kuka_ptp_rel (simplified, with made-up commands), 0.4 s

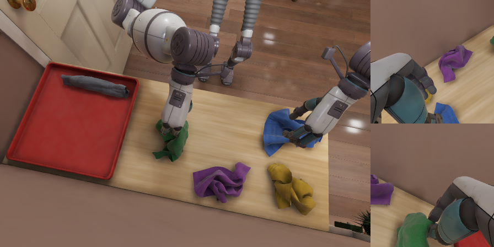R joints 73 33 -34 111 17 -96 46, 807 -215 144, 15 -8 -99, 96 -22 16, 0, tips 21 50 154, 28 66 154, 4 59 154. L joints 119 55 -92 112 66 -56 55, 750 147 162, -5 -17 -98, -98 22 1, 41, tips 21 -27 153, 30 -89 154, 6 -89 154. Torso joints 400. Base. Camera 980 -177 765, -29 -1 -96, -14 99 3

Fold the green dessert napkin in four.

R: PTP_REL {A1 -0.69, A2 -1.68, A3 -2.95, A4 0.41, A5 -1.23, A6 -0.76, A7 1.18}
L: GRIP(41.6)
